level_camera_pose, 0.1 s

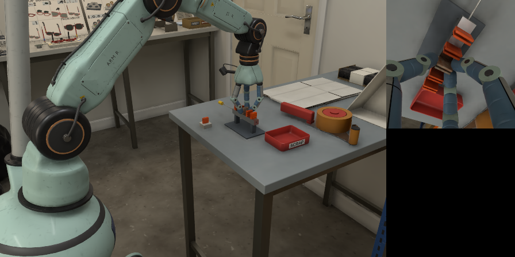R 162 445 1055, 0 100 0, 88 0 48, 15, tips 0 -27 147, 8 5 148, -10 5 147. Camera 522, -2 44 90, 100 4 0
R541611514500600500588500548015t500500500i500500500m500500500

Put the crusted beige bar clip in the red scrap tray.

R541607514500600500588500548000t500505499i495496497m506496496
